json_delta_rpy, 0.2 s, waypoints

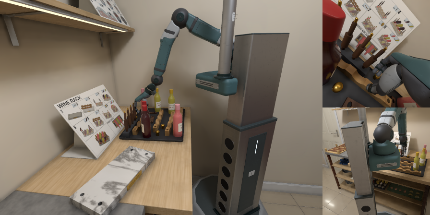R 334 474 84, 0 0 -100, 52 85 0, 35, tips 15 22 124, 21 72 125, 4 72 126. Base. Camera -641 736 462, 87 -36 -34, -40 -92 -4

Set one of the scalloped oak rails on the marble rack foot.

{"arm": {"position": {"x": 2.0, "y": -0.1, "z": -15.2}, "rotation": {"roll": 0.0, "pitch": 0.0, "yaw": -0.3}, "grip": 0.37, "thumb": {"thumb_x": 0.1, "thumb_y": -0.3, "thumb_z": 0.1}, "index": {"index_x": 0.0, "index_y": 0.2, "index_z": 0.0}, "middle": {"middle_x": 0.0, "middle_y": 0.8, "middle_z": -0.4}}, "base": {"forward": 0.2, "left": 0.0, "turn_left": 0.0}}
